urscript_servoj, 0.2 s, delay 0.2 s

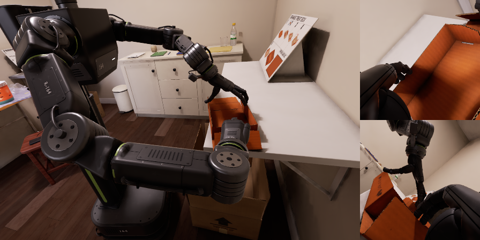R joints 35 46 -28 57 134 -78 -103, 552 -296 861, 29 63 -73, 13 72 68, 39, tips 11 9 105, 20 60 105, 5 61 105, -8 34 55, -18 33 50. L joints 76 5 -92 80 42 -65 67, 561 -111 865, 2 -1 -100, -95 31 -3, 81, tips 9 31 89, 20 -109 91, 2 -111 90, -11 -111 87, -26 -105 70. Torso joints 691. Base. Camera 462 -683 1169, -11 85 -52, 99 5 -13
servoj([0.6025, 0.7998, -0.4882, 0.9926, 2.3370, -1.3530, -1.7929]) # right
rq_move(130) # right
set_thumb([0.011, 0.009, 0.105]) # right
set_index([0.020, 0.060, 0.105]) # right
set_middle([0.005, 0.061, 0.105]) # right
set_ring([-0.008, 0.034, 0.055]) # right
set_little([-0.018, 0.033, 0.050]) # right
servoj([1.3241, 0.0865, -1.6079, 1.3914, 0.7246, -1.1430, 1.1696]) # left
rq_move(0) # left
set_thumb([0.009, 0.031, 0.089]) # left
set_index([0.020, -0.109, 0.091]) # left
set_middle([0.002, -0.111, 0.090]) # left
set_ring([-0.011, -0.111, 0.087]) # left
set_little([-0.026, -0.105, 0.070]) # left
set_torso([0.691])
set_base([0.000, 0.000, 0.0000])

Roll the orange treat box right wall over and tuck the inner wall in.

servoj([0.6254, 0.7970, -0.5324, 1.0730, 2.3428, -1.3108, -1.7415]) # right
rq_move(255) # right
set_thumb([0.015, 0.041, 0.097]) # right
set_index([0.018, 0.051, 0.103]) # right
set_middle([0.005, 0.050, 0.102]) # right
set_ring([-0.008, 0.034, 0.052]) # right
set_little([-0.017, 0.033, 0.047]) # right
servoj([1.3189, 0.0794, -1.6104, 1.3737, 0.7427, -1.1341, 1.1503]) # left
set_thumb([0.012, 0.029, 0.091]) # left
set_index([0.018, -0.109, 0.090]) # left
set_middle([0.006, -0.104, 0.095]) # left
set_torso([0.690])
set_base([0.000, 0.000, 0.0003])
